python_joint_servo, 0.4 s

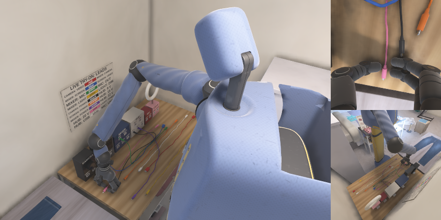R joints 75 38 -120 105 -53 -21 -22, 599 -205 2, 1 2 -100, -100 9 0, 20, tips 0 -22 158, 15 21 159, -15 20 160. Torso joints 913. Base. Camera 96 514 1234, 19 -76 -61, -96 -28 4
arm.servo_j([1.315, 0.664, -2.096, 1.828, -0.922, -0.360, -0.388])
arm.gripper.move(0.020)
arm.move_thumb(0.000, -0.022, 0.158)
arm.move_index(0.015, 0.021, 0.159)
arm.move_middle(-0.015, 0.020, 0.160)
torso.move(0.913)
base.move(0.000, 0.000, 0.000)

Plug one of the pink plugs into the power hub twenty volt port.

arm.servo_j([1.309, 0.661, -2.097, 1.819, -0.916, -0.360, -0.394])
arm.gripper.move(0.018)
arm.move_thumb(0.000, -0.018, 0.159)
arm.move_index(0.015, 0.019, 0.161)
arm.move_middle(-0.015, 0.018, 0.160)
